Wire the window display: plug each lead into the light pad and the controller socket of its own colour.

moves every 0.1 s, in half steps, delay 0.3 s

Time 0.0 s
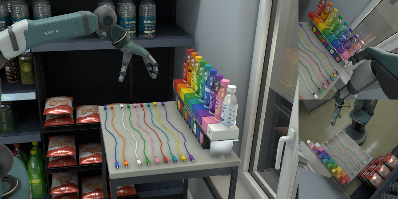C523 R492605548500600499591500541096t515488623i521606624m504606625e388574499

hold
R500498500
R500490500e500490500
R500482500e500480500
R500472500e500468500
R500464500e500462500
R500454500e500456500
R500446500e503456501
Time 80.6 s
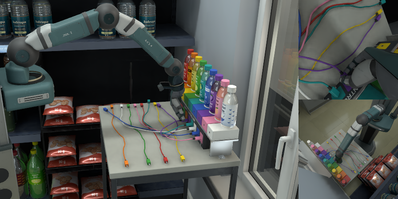C523 R540677616538577449486560579002t517535624i517558625m507545563e461564603

Rt501522491i504478490
R504498500501500497500t502530486i506470485
R504500500t502531485i505469484
R506500499501498497500
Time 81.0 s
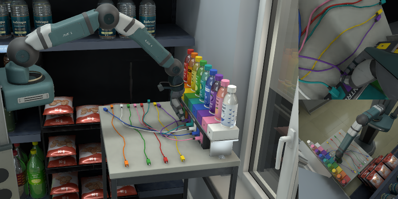C523 R540677616538577449486560579001t517536624i516559625m507545563e461564603

R509500500
R513498501
R518498501
R521498502
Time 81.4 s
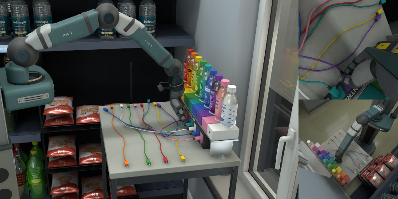C523 R540678616539577449486560579000t517537624i516558625m507545563e461564603

R522496501
R524496500
R526496499t498529486
R523498498501500497500t498530486
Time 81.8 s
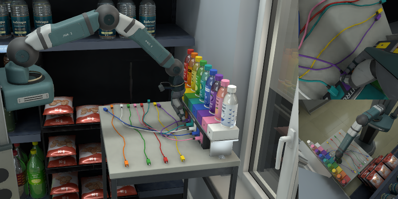C523 R541677617539576449486560579000t519537624i516558625m507545563e461565603

hold
hold
hold
hold
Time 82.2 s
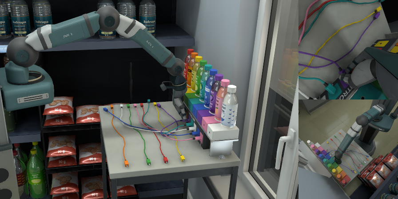C523 R543677617539576449486560579000t521539623i516559625m507545563e462567603

hold
Rt499529485
hold
hold
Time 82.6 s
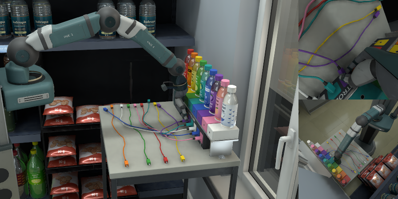C523 R544677617539576449486560579000t521539623i516559625m507545563e462567603

hold
hold
hold
hold
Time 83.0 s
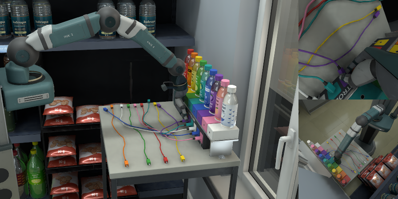C523 R544677617540576449486560579000t521539623i516560626m507545563e462567603

hold
Rt500528486
hold
hold
hold
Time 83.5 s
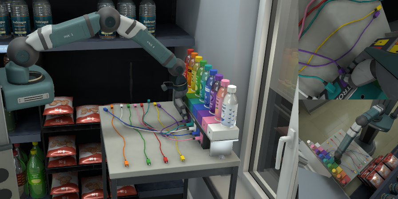C523 R544677617540576449486560579000t521539623i516560626m507545563e462567603

hold
hold
hold
hold
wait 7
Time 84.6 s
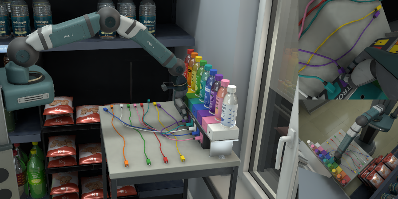C523 R544677617540576449486560579000t522539623i516560626m507545563e462567603

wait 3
R500498496t500526487i506470485
R493498494t499523489i505473487
R490498493t499521491i505475489
R489498494t499519492i505476490
R490500498t498513495i503483493
Rt497506498i502490497
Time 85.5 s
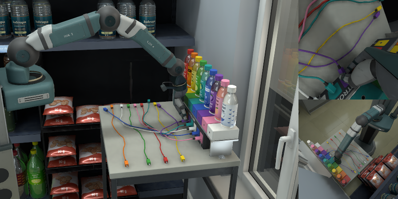C523 R543677617540576449486560579000t522539623i516560626m507545563e462566603

hold
hold
Ri501491497
hold
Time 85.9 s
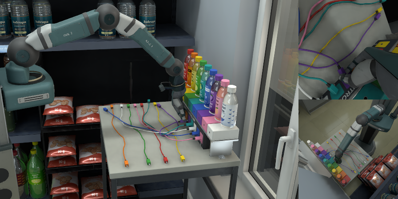C523 R542677616540576449486560579000t521537624i516560626m507545563e461564602

R488496499t500507498i501492497
R468492492t499506498i501493498
R453488488500502500500t499505498i501494498m500500501
R448486481502510499500t498504499m500499502
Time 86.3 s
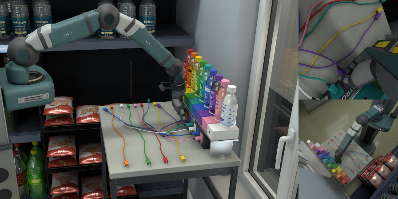C523 R542677616540576449486560579001t520537624i516560626m507545563e461564602

R456486480505516498500t499505498
R467486480507520495500t500506498i501493498
R473486479507524497500t500508498i501492498m500500499
R475486478509528496500t501508498m500501499
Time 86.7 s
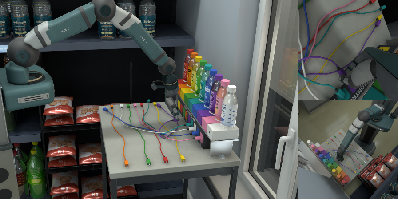C523 R532675613538577448490559580001t520536624i516560625m507545564e458557601

R476484476511530495500t499505499i501494499
R475482474512534493500t498503499i501495499m500500501
R474482472512536493500m500499502
R476482471513536494500m500499503
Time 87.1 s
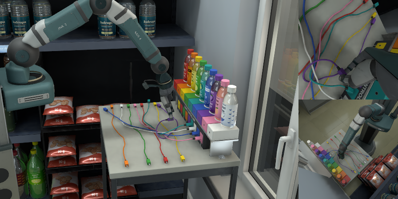C523 R527672609532578447507554584000t520537624i515560626m507545563e454549599

R478482470513536494500t499504499
R479482472515536494500
R479482472514536492500m500500501
R479482472514536492500
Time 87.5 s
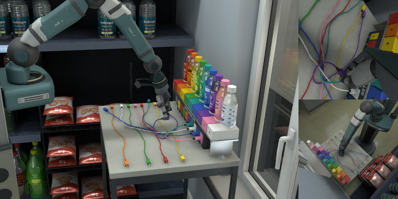C523 R521668604522582447530546584001t518536624i516560626m507544566e451543595

R480482469515536494500
R480484469515536494500
R481484471516536493500
R481484471516536491500
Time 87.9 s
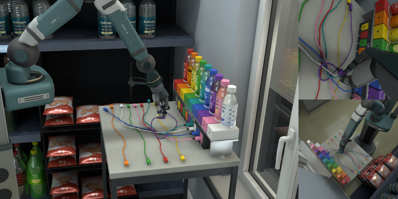C523 R517665598514586451553535577001t518536624i516560626m507544567e447537592

R478484470516534491500
R478486470516534493500
R477490468516534493500
R479492468518536492500
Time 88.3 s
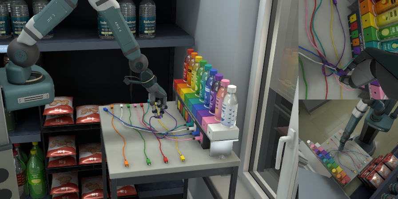C523 R512662593507591459573523564001t518536624i516560626m507544567e443533588

R479494468517534490500
R478496470516532491500
R476504471515530494500
R478510470515528494500
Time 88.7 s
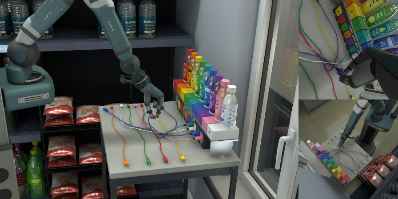C523 R508660587504595469588511546001t518536624i516560626m507544567e439529584

R479530472513524494500
R478558475508518494500
R480574480504510498500
R485570485500506500500
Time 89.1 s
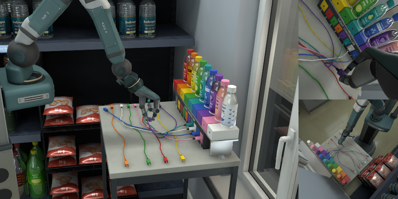C523 R503661582504598479596502528001t518536624i516560626m507544567e438528581

R491554491500502500500
R495544493
R497538497
R499534498
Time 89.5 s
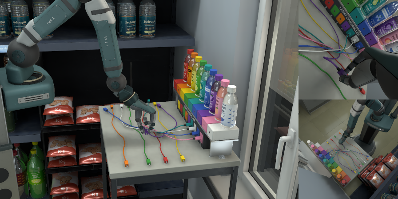C523 R500675578504598482598500521001t518536624i516560626m507544567e446536579

R499526498t500502499i500498499
Rt501500500i499500500
Rt500498500i500502500
Rt500496500i500504500
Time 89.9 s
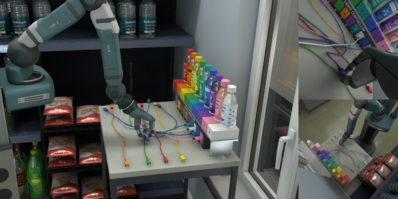C523 R499682578504598482598500521001t518536624i516560626m507544567e452543578

Rt499494500i500505500m500500502
Rt498495500m500499503
R500500500i500501500m500498504
Rt498499500m500499504
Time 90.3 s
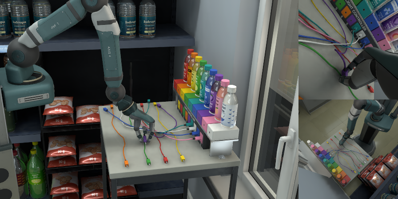C523 R499683578504598482598500521004t518534624i516562626m507544567e453544578

hold
hold
R500494500m499501502
R500482500
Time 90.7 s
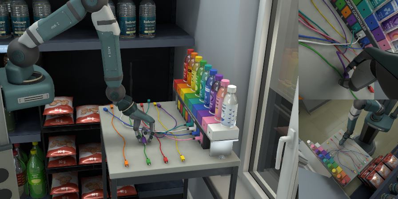C523 R499683578504598482598500521009t516529624i516565626m507542571e453544578

R500470500
R500462500
R500464500m500500501
R500474500
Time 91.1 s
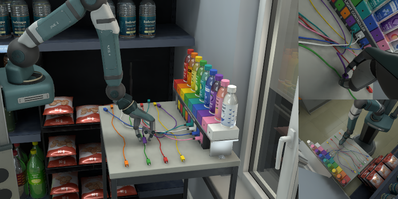C523 R499682578504598482598500521010t515529624i516565626m506543573e452543578

R500484500
hold
hold
hold
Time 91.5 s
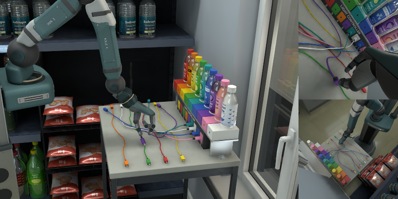C523 R499675578504598482598500521010t515529624i516565626m506543574e448537578

hold
hold
R497492499498496505500t500499500i500501499
R494484501494490511500
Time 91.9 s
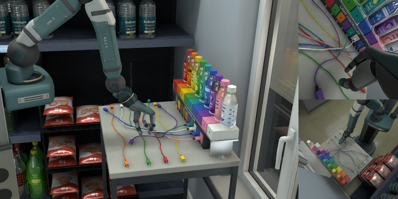C523 R499674578504598482598500521010t515529624i516565626m506543574e447536578

R490478502490484517500
R488476503488478523500i499501500
R490480502488474527500
R492486501488474527500
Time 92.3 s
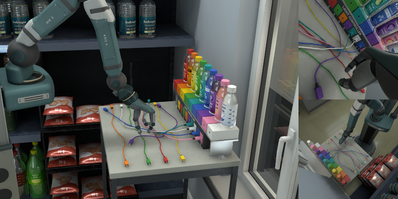C523 R498673578501598480597504524011t515529624i516565625m506543574e445535579

R493494503488472527500
R495496502490472526500
R495498502491472528500
R495498502492472527500
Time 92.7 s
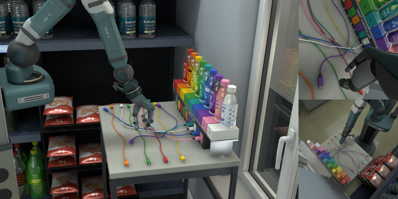C523 R495669578487594469588526540011t515528624i515566625m506543574e441531579

R495498502492472527500
R495498502494472527500
R495500502496472526500
R495500502496472526500
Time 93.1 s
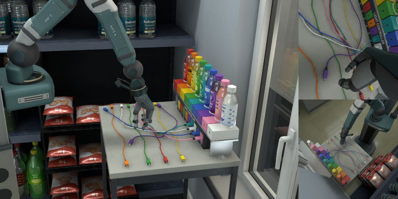C523 R494668578477588459571544554011t515528624i515566625m506543574e443532580

R492502501499472527500
R492500501499470527500
R494502501501470526500
R494500501501470526500
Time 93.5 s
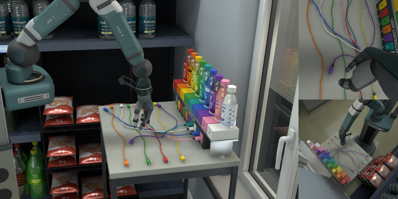C523 R492667578470582451550557565011t515528624i515566625m506543574e445535581

R494502501501472528500
R495502502503472527500
R495502502505472526500
R492500501506472528500
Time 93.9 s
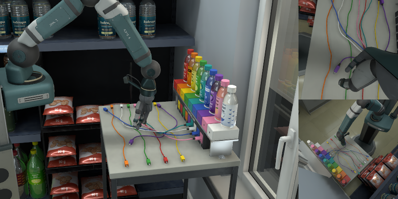C523 R490667578466576444523564573011t515528624i515566625m506543574e449539582

R492500501508472527500
R494502501508474527500
R494502501510474528500
R492502501510474528500
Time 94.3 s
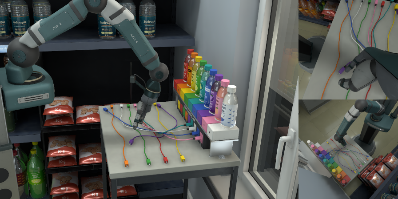C523 R489667578463571440496563577011t515528624i515566625m506543574e454545583

R492502501512474527500
R492502501512476527500
R491504500513476529500
R492504501515478528500
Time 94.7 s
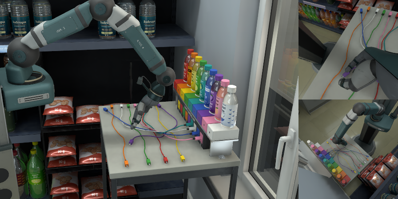C523 R487668578462568438469554578011t515528624i515566625m506543574e458552584

R494504501515478528500
R494504501517480528500
R493506499516482526500
R494506501515484524500
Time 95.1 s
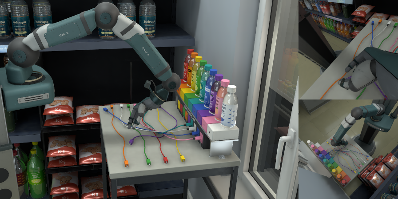C523 R486668578459567438447538576011t515528624i515566625m506543574e462560585

R492508501515484524500
R492512501517486523500
R491522500517486523500
R489532500517488523500
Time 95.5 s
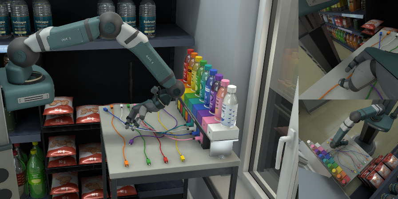C523 R484669578455566440432519571011t515528624i515566625m506543574e466569586

R489534500513490519500
R492528501510494513500
R496514500505496507500
hold
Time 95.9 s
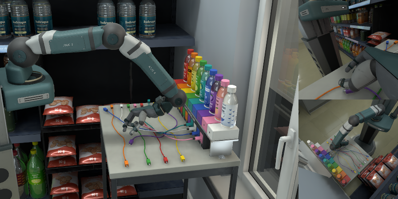C523 R482674578449565443424498566011t515528624i515566625m506543574e468579586

R500500500
R500500500500500500500
R503502501
R513508505
R523516507498500501500
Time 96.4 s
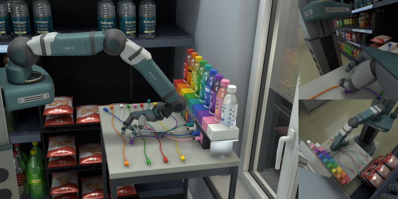C523 R481677578448565444423493564011t515528624i515566625m506543574e469585586

R526524508497500503500
R521528508
R513528505
R503524503
